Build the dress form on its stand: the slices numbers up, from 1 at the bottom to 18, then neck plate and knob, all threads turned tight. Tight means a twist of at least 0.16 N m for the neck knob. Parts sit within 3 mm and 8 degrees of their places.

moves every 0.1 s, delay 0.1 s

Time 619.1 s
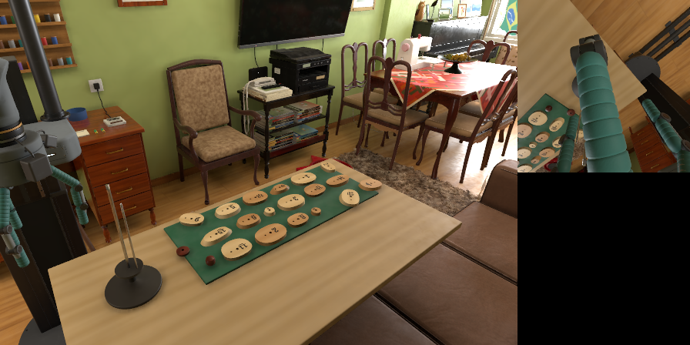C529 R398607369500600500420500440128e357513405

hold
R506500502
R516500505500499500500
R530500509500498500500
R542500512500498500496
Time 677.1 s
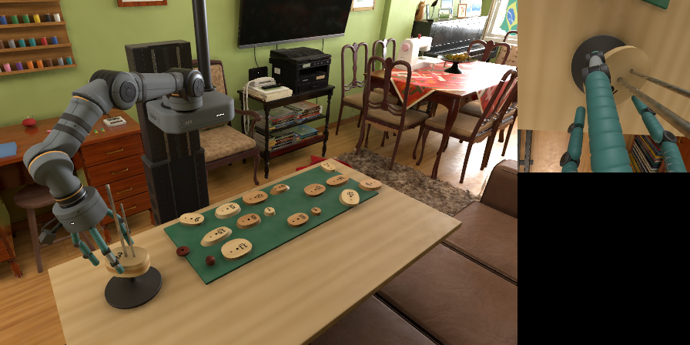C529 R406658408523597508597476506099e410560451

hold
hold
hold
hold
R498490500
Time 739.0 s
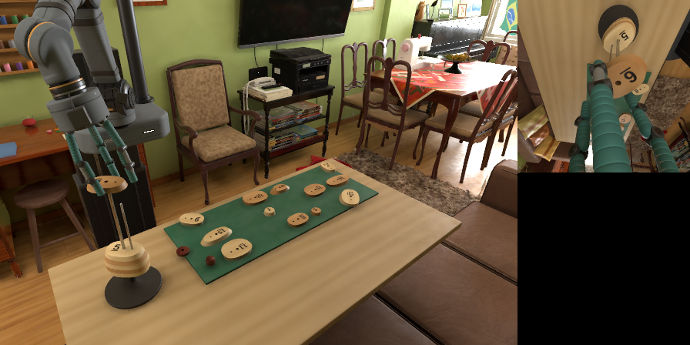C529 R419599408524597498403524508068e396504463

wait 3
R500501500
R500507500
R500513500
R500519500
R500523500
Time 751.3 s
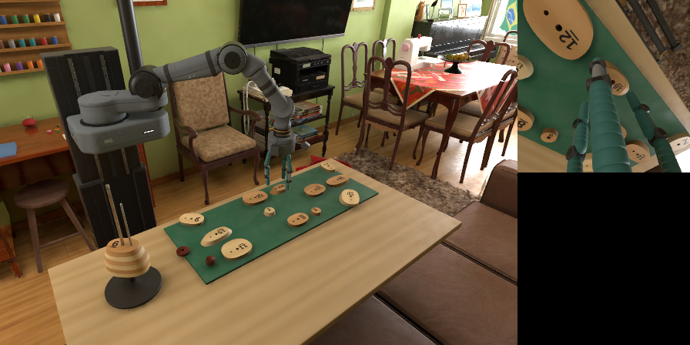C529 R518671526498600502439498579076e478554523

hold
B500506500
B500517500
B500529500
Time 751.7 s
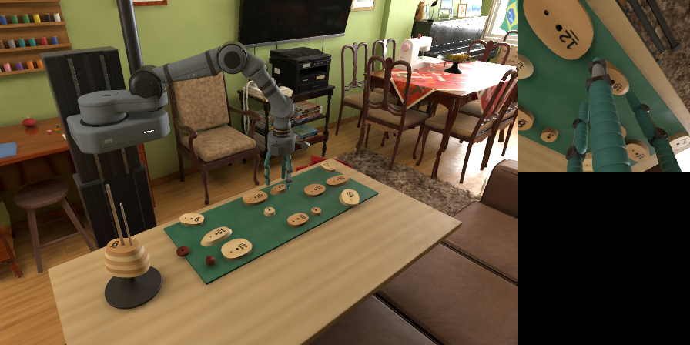C529 R519670526499600502439498579076e480554524

R503502502 B500539500
B500548500
B500556499
B500561499
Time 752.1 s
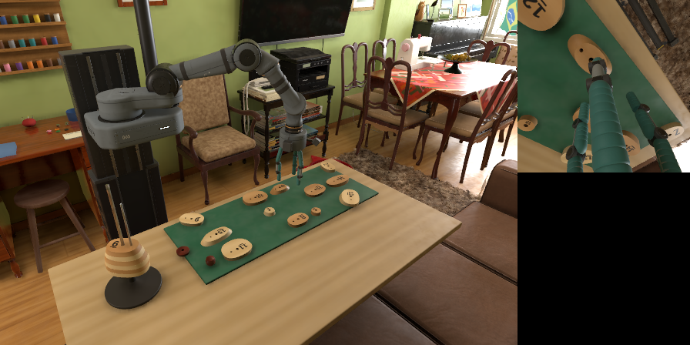C529 R534671538499600502439498579076e497554536

B500564500
B500564500
B499562500
B499559500
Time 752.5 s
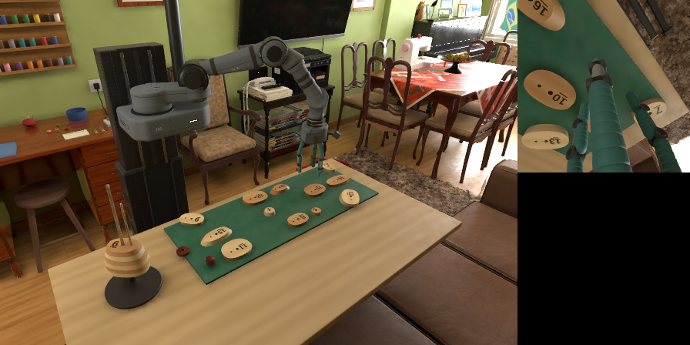C529 R557671554499600502439498579076e519554553

B500553500
B500545499
B500536499
B500526500
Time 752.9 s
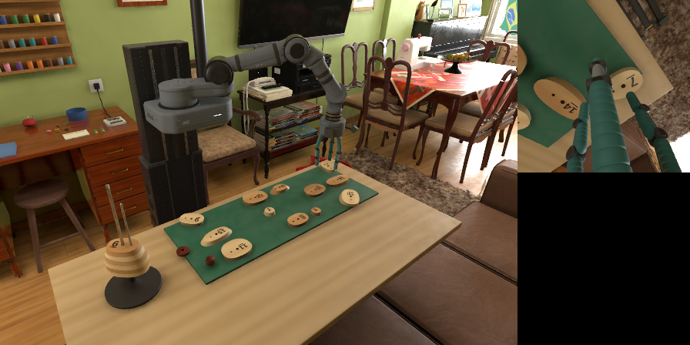C529 R574671568498600501439498579076e536554566

B500514500
hold
hold
hold
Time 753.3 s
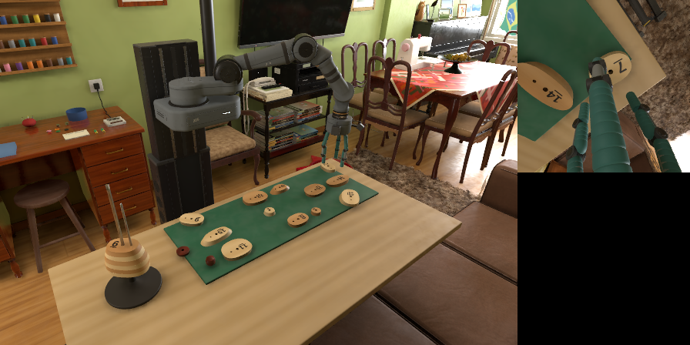C529 R579671571498600501439498579076e538554568

hold
hold
hold
hold
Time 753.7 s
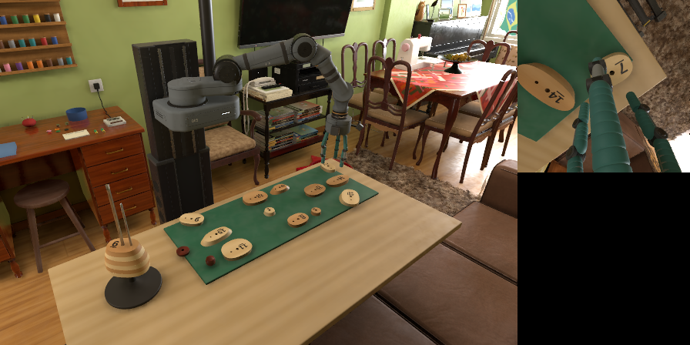C529 R578671571499600502439498579076e538554568

R499506499
R499513498
R499516498
R499515498
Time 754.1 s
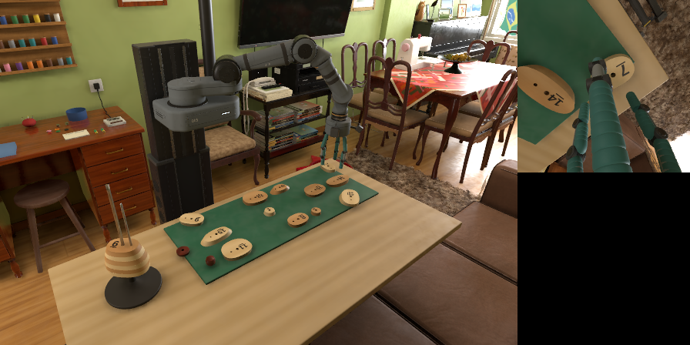C529 R578674570498600502439498579076e539557567

R499513499
R500510500500500499479
R500507500
R500503500500500500500
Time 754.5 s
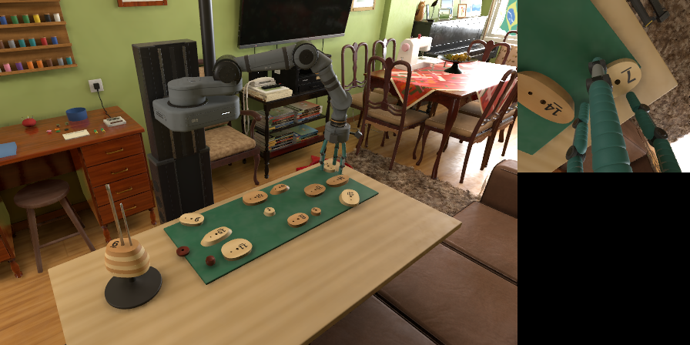C529 R578680570499600502439498579072e540561567

hold
hold
hold
hold
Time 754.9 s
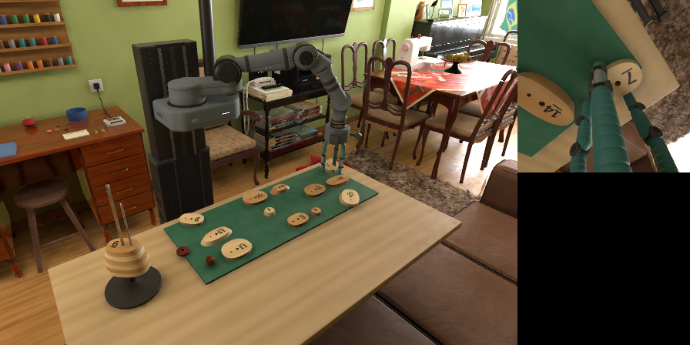C529 R578680570499600502439498579063e540561567

hold
hold
R500499500
R500496500
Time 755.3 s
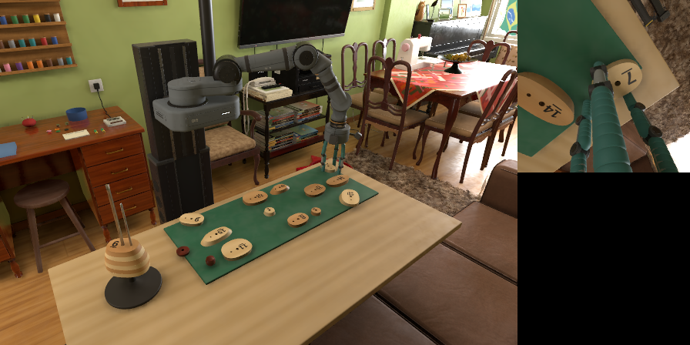C529 R578680570499600502439498579063e540561567

R500487500
R500479500
R500476500
R499478500
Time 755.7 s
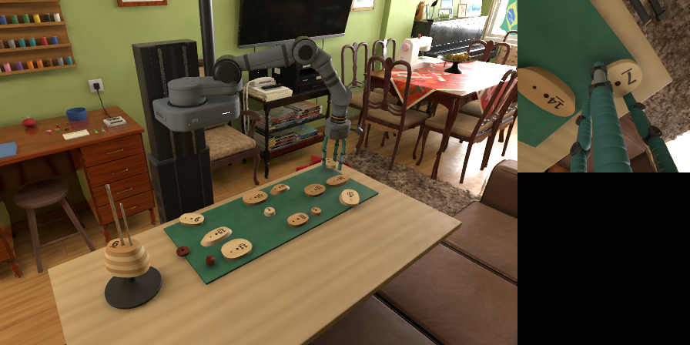C529 R578672570499600502439498579062e539554567

R500487500
hold
hold
hold
